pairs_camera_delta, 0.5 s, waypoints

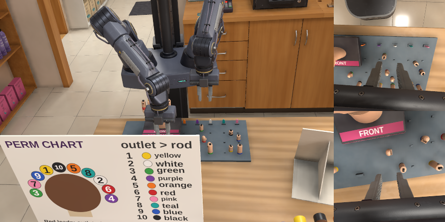R -15 87 1331, 9 81 58, 98 4 -20, 30. L 154 -54 1392, 9 81 58, 98 2 -18, 29. Camera 1737, -9 -81 -58

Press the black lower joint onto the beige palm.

R: position x=+38 y=+21 z=+3 rotation rx=+0.7 ry=+6.4 rz=+4.0 | L: position x=+39 y=+13 z=+7 rotation rx=-0.8 ry=-7.9 rz=-5.8
